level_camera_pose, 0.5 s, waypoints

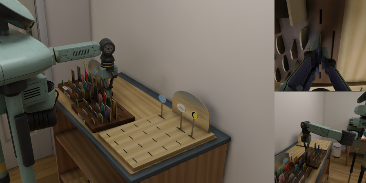R -140 682 1452, 0 100 0, 86 0 51, 2. Base. Camera 784, 0 42 91, 100 -1 0
R465671613500600500586500551002 B500500500

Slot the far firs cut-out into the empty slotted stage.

R465671613500600500586500551017
